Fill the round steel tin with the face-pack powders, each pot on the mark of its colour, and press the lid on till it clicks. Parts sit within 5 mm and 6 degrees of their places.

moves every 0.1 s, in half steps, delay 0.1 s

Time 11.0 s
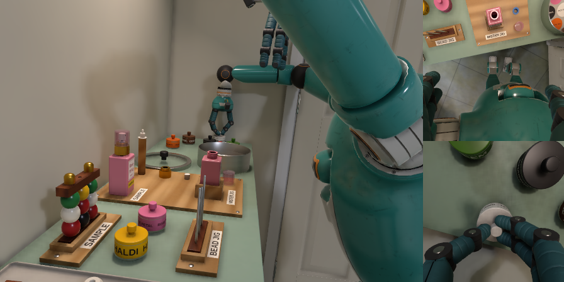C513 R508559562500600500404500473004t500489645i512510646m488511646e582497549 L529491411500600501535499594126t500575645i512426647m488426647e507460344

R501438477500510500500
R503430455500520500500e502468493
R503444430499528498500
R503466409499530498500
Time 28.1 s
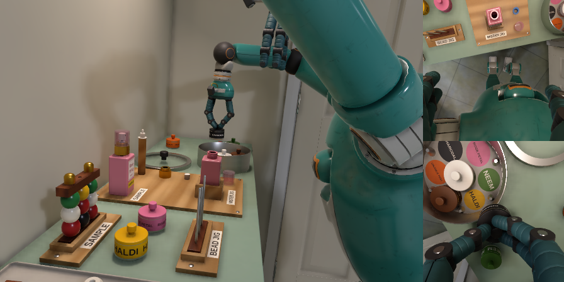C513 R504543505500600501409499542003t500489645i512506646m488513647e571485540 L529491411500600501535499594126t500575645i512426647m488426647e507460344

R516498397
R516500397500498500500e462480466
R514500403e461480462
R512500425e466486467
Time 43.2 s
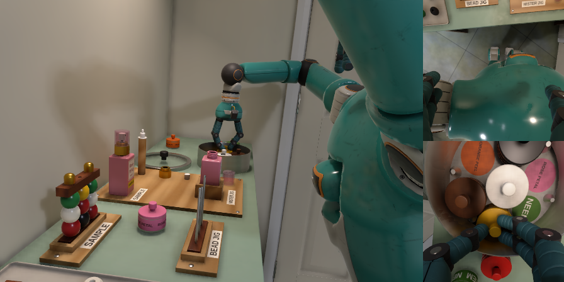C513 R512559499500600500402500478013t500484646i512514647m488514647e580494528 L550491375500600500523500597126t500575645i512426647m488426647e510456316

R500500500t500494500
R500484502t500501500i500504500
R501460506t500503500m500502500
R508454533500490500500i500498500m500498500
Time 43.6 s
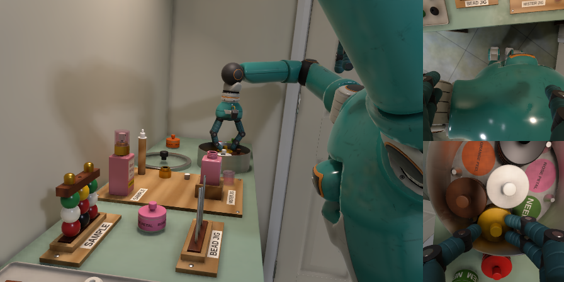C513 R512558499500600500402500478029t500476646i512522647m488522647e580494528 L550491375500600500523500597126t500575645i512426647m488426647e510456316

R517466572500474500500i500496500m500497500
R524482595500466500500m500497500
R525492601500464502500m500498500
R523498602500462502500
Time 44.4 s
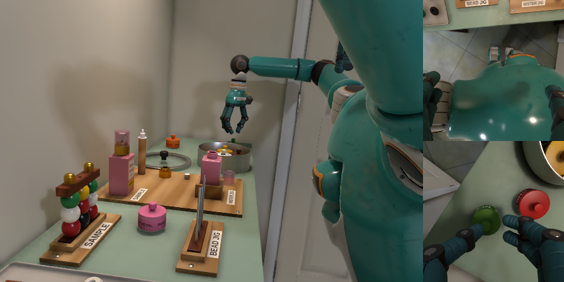C513 R520551533500600499420500440023t500479646i512519647m488519647e595493528 L550491375500600500523500597126t500575645i512426647m488426647e510456316

hold
hold
R500500500
hold
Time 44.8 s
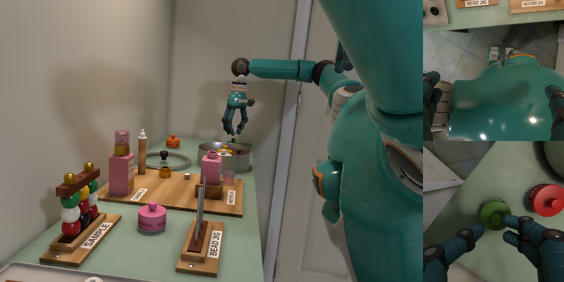C513 R521553537500600500423500436023t500479646i512519647m488519647e595493528 L550491375500600500523500597126t500575645i512426647m488426647e510456316

R500506500t500505500i500495500m500495500
R499522496
R499534496t500505500i500495500m500495500
R500534498t500505500i500495500m500495500
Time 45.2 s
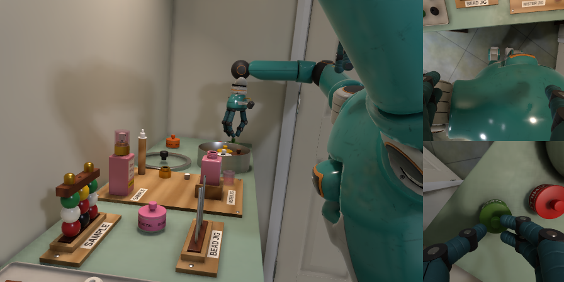C513 R521556536500600500423500436015t500484646i512515647m488515647e595494528 L550491375500600500523500597126t500575645i512426647m488426647e510456316

R502524500t500505500i500495500m500495500
R502512500t500505500i500495500m500495500
Rt500503500i500494500m500499500
Rt500503499i500498499m500498499
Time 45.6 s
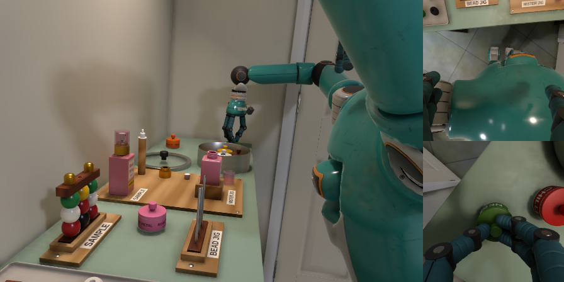C513 R522560536500600500423500436006t500488646i512510647m488512647e595494528 L550491375500600500523500597126t500575645i512426647m488426647e510455316

Rt500506497i500496498m500495498
Rt500507496i500496497m500494497
Rt500508497i500494498m500493498
Ri500495498m500493498
hold
R498494500
R498472500
R494446491498494502500
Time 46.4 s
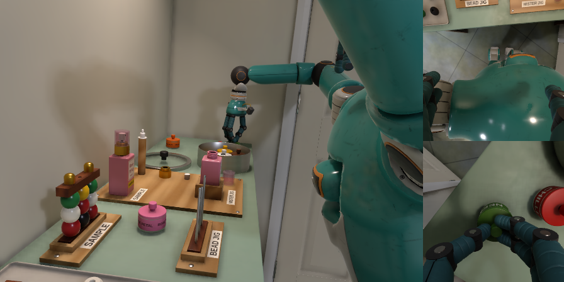C513 R522560536500600500423500436004t500489645i512510646m488511647e595494528 L550491375500600500523500597126t500575645i512426647m488426647e510456316

R486430470500482500500
R474430446500472500500
R461450424500468500500
R453474409500466500500
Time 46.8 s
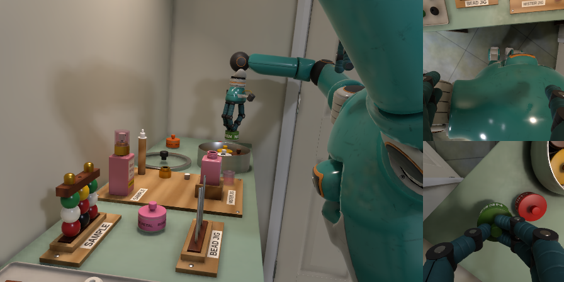C513 R518546530500600500431500427004t500489646i512510646m488511647e593493528 L550491375500600500523500597126t500575645i512426647m488426647e510455316

R450490404500464500500
R451496403498464500500
R452500405498466500500e431494488
R455500413500470500500
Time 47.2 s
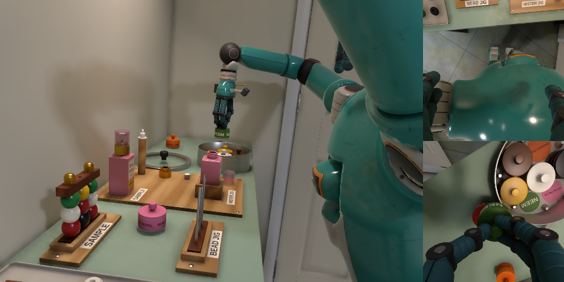C513 R508542510500600500453500412004t500489646i512510646m488511647e580493528 L550491375500600500523500597126t500575645i512426647m488426647e510456316

R467500433500478500500
R477502455500486500500
R490500479
R497498494498498500500
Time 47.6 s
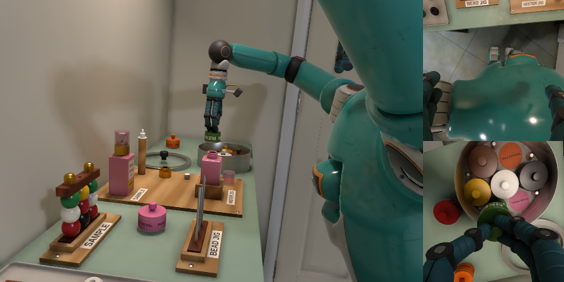C513 R500543494500600500469500405004t500489646i512510646m488511647e567493525 L550491375500600500523500597126t500575645i512426647m488426647e510455316

hold
hold
R501516504
R501534506
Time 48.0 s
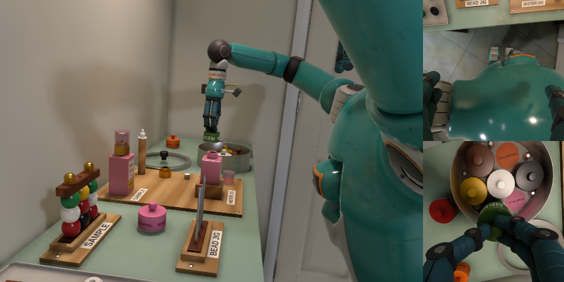C513 R499542494500600499470499405004t500489646i512510646m488511647e567493525 L550491375500600500523500597126t500575645i512426647m488426647e510455316

R501544506
R501546504
R500546500
R500544500
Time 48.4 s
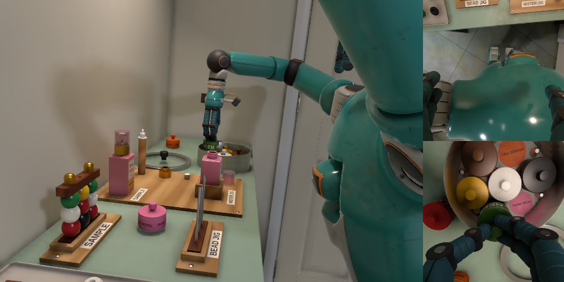C513 R500551495500600499470499405004t500489646i512510646m488511647e568495526 L550491375500600500523500597126t500575645i512426647m488426647e510455316

R500534500502500500500
R500522500
hold
hold
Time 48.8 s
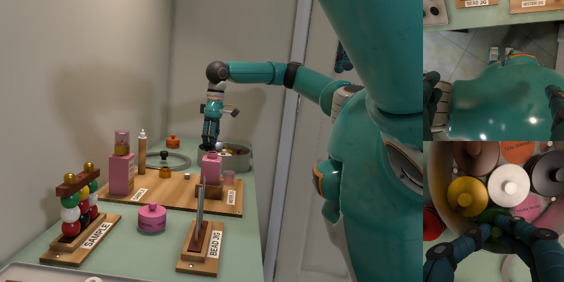C513 R500559495500600500470500405004t500489646i512510646m488511647e567497526 L550491375500600500523500597126t500575645i512426647m488426647e510455316

Rt500505498i500497499m500495498
Rt500502499i500499499m500498499
R500500500498500500500t500499500i500501500m500501500
Rt500498500i500502500m500502500
Rt500497500i500503500m500503500
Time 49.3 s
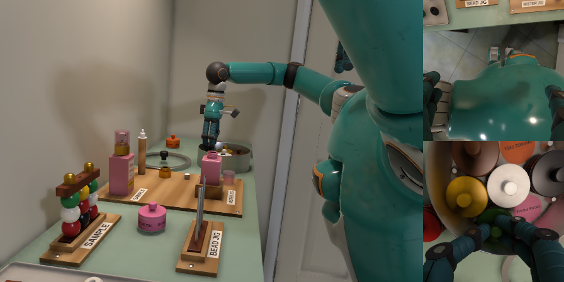C513 R499559495500600500470500405006t500488646i512510647m488512647e567497526 L550491375500600500523500597126t500575645i512426647m488426647e510455316

Rt500496500i500504500m500504500
Rt500492500i500508500m500507500
Rt500492500
Rt500493500i500504500m500503500
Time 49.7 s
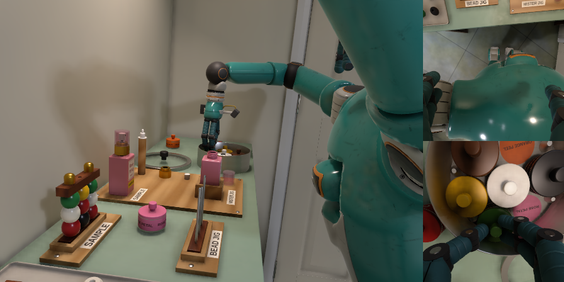C513 R499559495500600499470499405015t500484646i512515647m488516647e567497526 L550491375500600500523500597126t500575645i512426647m488426647e510455316

Rt500497500
R500486500t500501500
R498464502
R478456522e493482493
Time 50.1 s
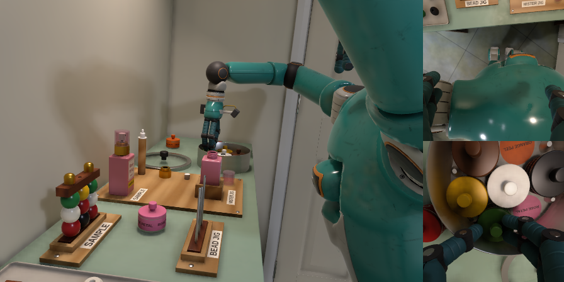C513 R500558495500600499470499405024t500478646i512519647m488519647e567497526 L550491375500600500523500597126t500575645i512426647m488426647e510455316

R451464552502498500500e469490487
R432478570502496500500
R426494575
R425500577500496500500
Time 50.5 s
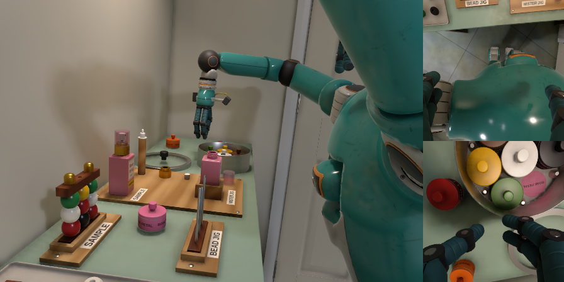C513 R490550504500600500471500404022t500480646i512519647m488519647e562496524 L550491375500600500523500597126t500575645i512426647m488426647e510455316

R425500577
R426502575502496502500
R431504568
R442508558502498502500
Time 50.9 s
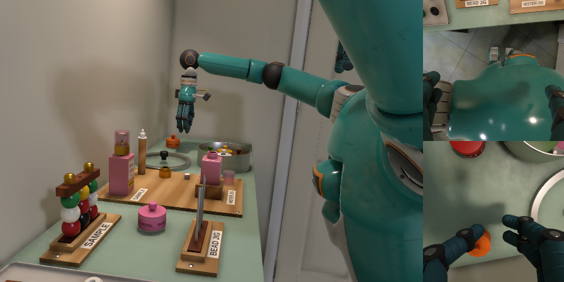C513 R474550521501600499474499404022t500480646i512519647m488519647e548499518 L550491375500600500523500597126t500575645i512426647m488426647e510455316

R455514543502498502500
R471516530
R486510515
L500500500
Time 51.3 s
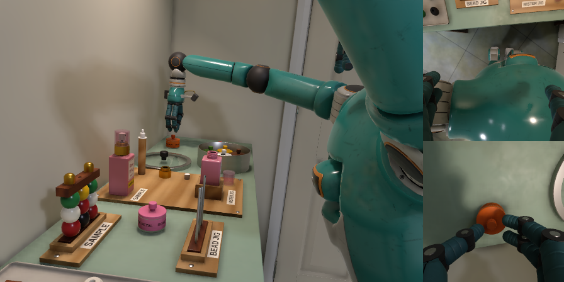C513 R465552531500600500475500403022t500480646i512519647m488519647e535503509 L550491375500600500523500597126t500575645i512426647m488426647e510455316

hold
hold
R498518502t500505500i500495500m500494500
R499534506
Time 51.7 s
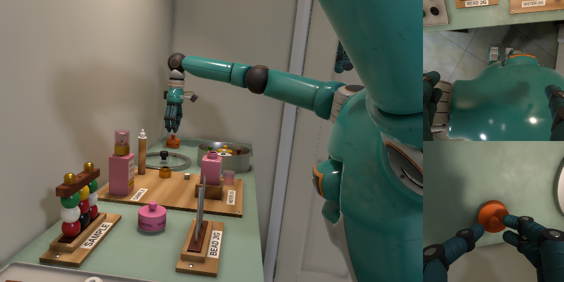C513 R464553531500600500475500403022t500480646i512519647m488519647e535503508 L550491375500600500523500597126t500575645i512426647m488426647e510456316

R501536504t500505500i500495500m500494500
R500524500t500505500i500495500m500494499e501504504
R500512500t500505500i500495500m500494499
Rt500505500i500495500m500494500
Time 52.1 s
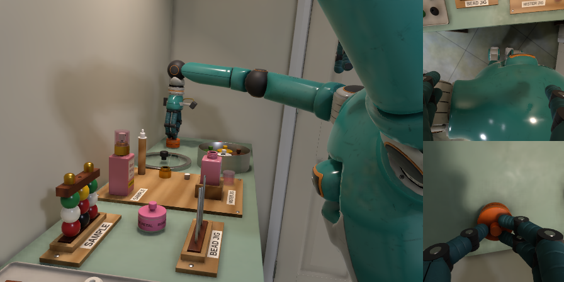C513 R464559532500600500475500403010t500486646i512513647m488512647e535505509 L550491375500600500523500597126t500575645i512426647m488426647e510456316

Rt500500499i500494500m500499500
Rt500503499i500498499m500498499
Rt500507497i500496498m500496498
Ri500497498m500496498
